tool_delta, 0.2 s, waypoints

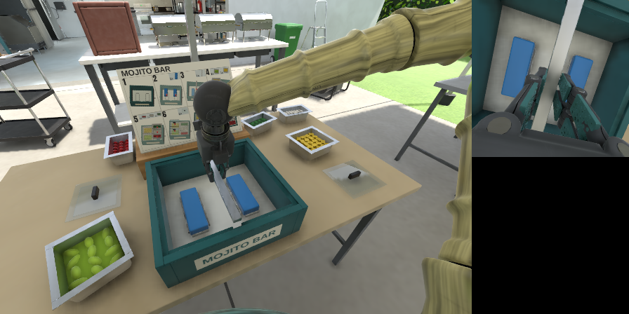R -59 384 412, -8 97 21, 92 0 39, 22. Base. Head -8 39. Camera 537, 0 63 78, 100 0 0

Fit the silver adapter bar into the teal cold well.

R499500504500500500478 B500500500 E501500
